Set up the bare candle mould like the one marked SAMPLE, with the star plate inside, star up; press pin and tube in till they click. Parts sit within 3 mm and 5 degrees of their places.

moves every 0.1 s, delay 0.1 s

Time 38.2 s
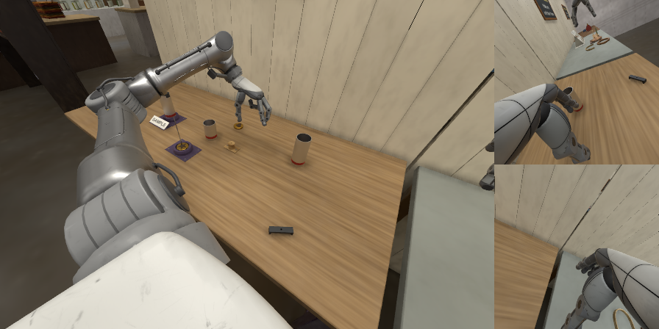C545 R603553303500600500581500559104t509490633i525612635m507613635r489613631e630509215 L508590398501599485405505530082t511496634i525396637m507399636r489457570e418557361

L553504487506516499500
L553504487506515499500
L553504488506514498500
L549503489505512498500t500495500i500493498m500502500
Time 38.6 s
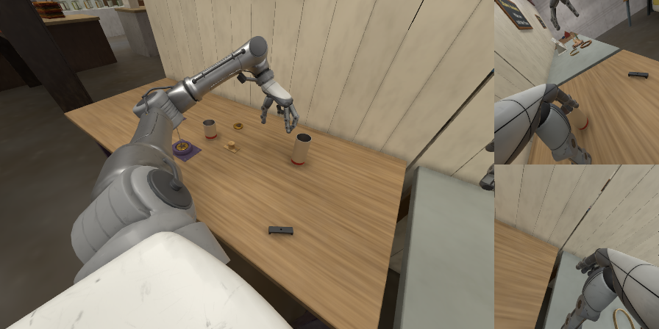C545 R602553303500600500581500559104t509490633i525612635m507613635r489613631e630509215 L531593394499600493415502552089t510501634i525397637m507396635r489456571e438566369

L543503489504509499500t500488501i500497499m500506500r500500497
L536502491503506499500t500481501i500502501m500510500
L528502493502505499500t499505500i501500499m500498500r500500501
L521501494502503499500i501497498r500500502
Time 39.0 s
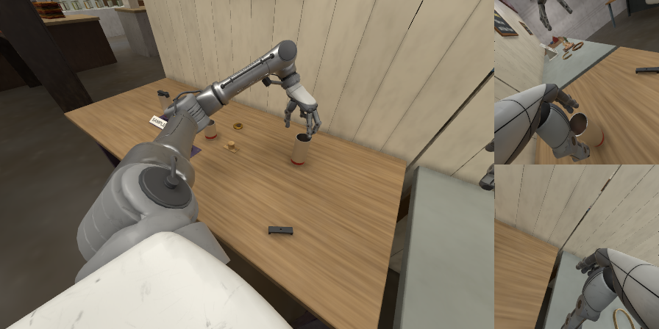C545 R602553303500600500581500559104t509490633i525612635m507613635r489613631e629509215 L549595390499600498422501563071t512488635i525397638m507404635r489456569e457571372

L515500495502502499500i501495498
L509500496i500500499
L504499498
hold
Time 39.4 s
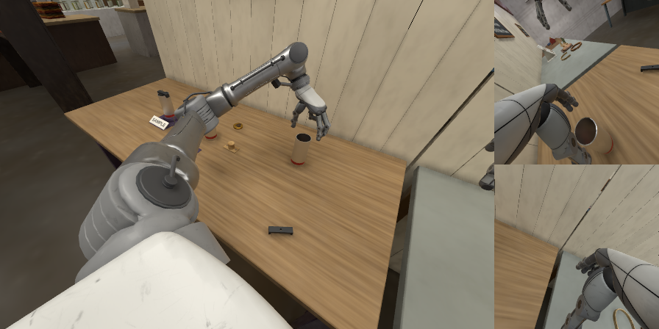C545 R602553303500600500581500559104t509490633i525612635m507613635r489613631e629509215 L555595389500600500424500565089t510501634i526395636m507397635r489456571e463572373

hold
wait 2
L500508500t500499500i500503500m500503500
L500516501t501497500i500504500m500505500
L500521500i500504500
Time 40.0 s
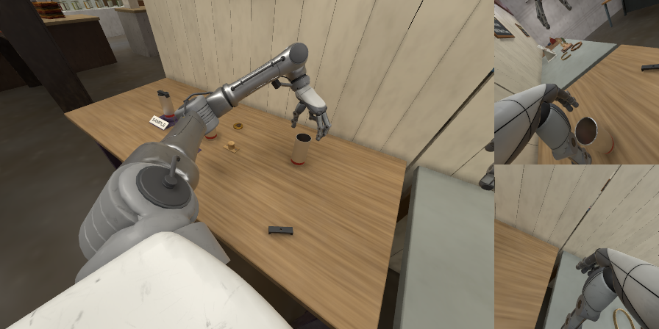C545 R602553303500600500581500559104t509490633i525612635m507613635r489613631e629509215 L555597389500600500424500565088t510501634i526397636m507397635r489456571e464573373

L500521499t500497500i500504500m500505500
L500517499t500497500i500504500m500505500
L500511499i500504500m500505500
L499505498t500497500i500504500m500505500
